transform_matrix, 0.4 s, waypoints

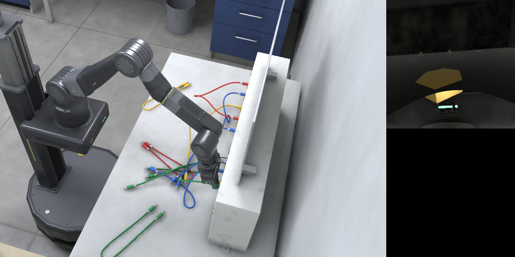R 734 -181 879, 28 0 -96, 1 -100 0, 13. Base. Camera 805 -1040 2190, -13 64 -76, 96 27 6
matrix: 0.960 0.013 0.278 0.734 0.014 -1.000 0.000 -0.181 0.278 0.004 -0.961 0.879; gripper: 0.013
base: 0.000 0.000 0.000

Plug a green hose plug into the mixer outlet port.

matrix: 0.961 0.015 0.276 0.732 0.015 -1.000 0.002 -0.180 0.276 0.002 -0.961 0.883; gripper: 0.026
